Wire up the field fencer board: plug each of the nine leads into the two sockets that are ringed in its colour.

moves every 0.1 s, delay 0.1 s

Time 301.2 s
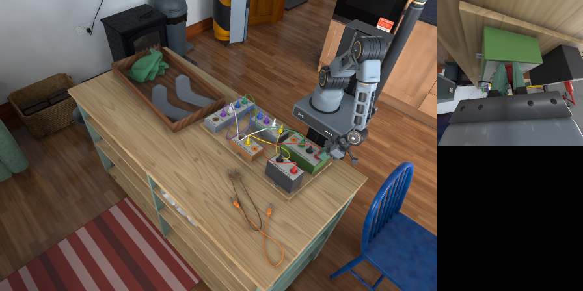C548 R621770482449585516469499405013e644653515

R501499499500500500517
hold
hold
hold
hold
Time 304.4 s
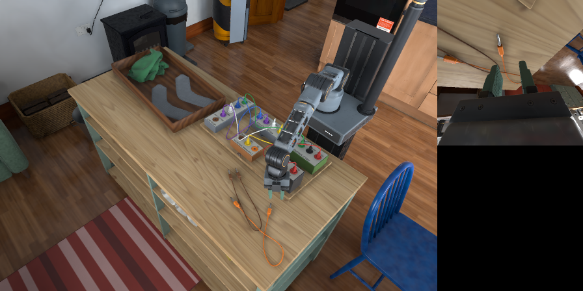C548 R561767423510597478598486485034e602686500

R492524490495493502500
R496515494498496501500
R498506497499498501500
R500503499
hold
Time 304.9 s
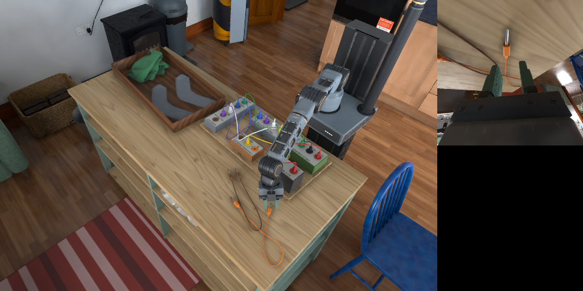C548 R557776420510596474599488495034e598699498

hold
hold
R501514501500500500491
R502528502
R502529502
R501520501
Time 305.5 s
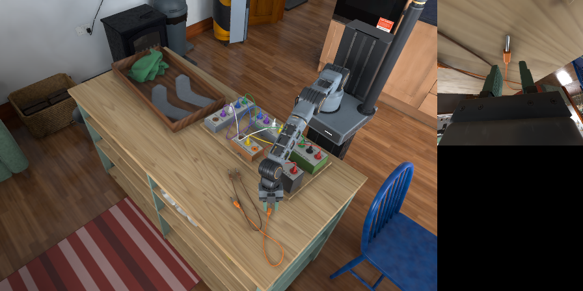C548 R558783420510596474599488495030e598702497

R500513500
R500508500
R500504500
hold
hold
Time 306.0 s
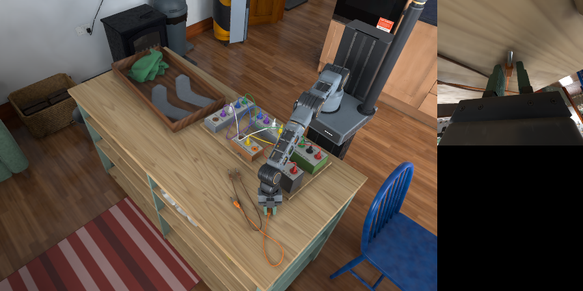C548 R558789420510596474599488495025e597707497

R500499500500500500475
hold
hold
hold
hold
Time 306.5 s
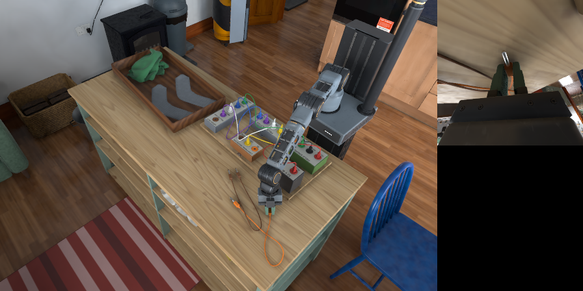C548 R558789420510596474599488495013e597706497

hold
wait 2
R501478501
R502456501500501500500
R503445502
R504448502500501500500
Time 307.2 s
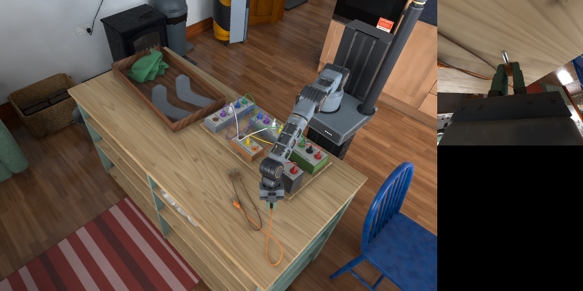C548 R559777420510596473599488494013e598699498

R504447501500502500500
R507448502501503500500
R515453506501505500500
R523457509501508501500
R532463512501511501500
